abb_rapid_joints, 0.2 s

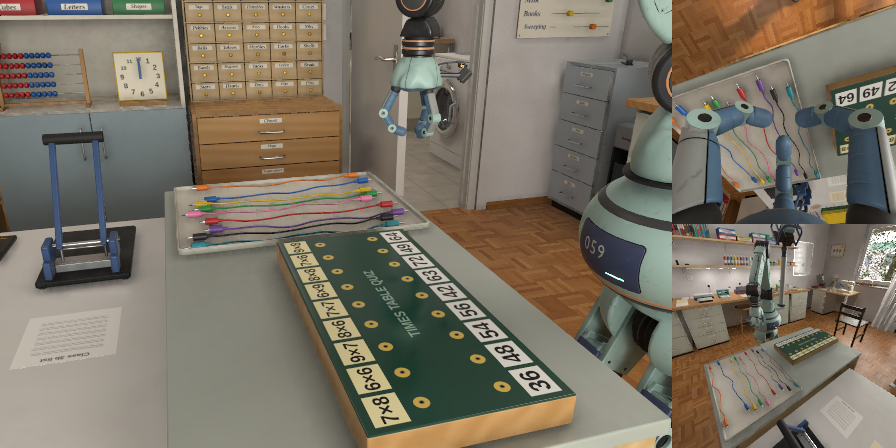R joints 39 17 114 5 44 -86, 334 -272 192, 0 0 -100, 73 68 0, 28, tips 0 -22 133, 19 11 133, -19 11 133. Torso joints 302. Base. Camera 766 736 436, -25 -90 -37, -96 26 0
MoveAbsJ [38.9,17.2,113.9,5.3,44.5,-85.6], vmax, fine, tool0;
g_MoveTo 27.8;
Set_thumb [0.0,-22.1,132.8];
Set_index [19.0,10.6,132.7];
Set_middle [-19.1,10.6,132.7];
Set_torso [302.2];
Set_base [0.0,0.0,0.0];

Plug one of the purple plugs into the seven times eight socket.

MoveAbsJ [41.2,22.6,112.2,5.9,40.9,-86.6], vmax, fine, tool0;
g_MoveTo 27.9;
Set_thumb [0.0,-21.7,132.7];
Set_index [19.0,10.4,132.8];
Set_middle [-19.0,10.4,132.8];
Set_base [-0.2,-0.2,0.0];
